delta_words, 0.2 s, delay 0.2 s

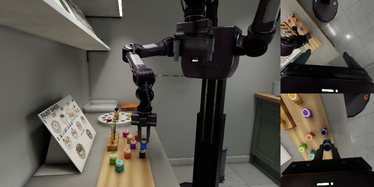R 19 348 735, 0 100 0, 99 0 -15, 25. L 183 -15 622, 0 100 0, 78 0 -63, 110. Base. Camera 470, 0 18 98, 100 -1 0

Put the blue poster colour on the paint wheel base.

R left 23 up 3 away 96 ccw 1 close 25 L up 1 away 3 tipaway 0 B500500500
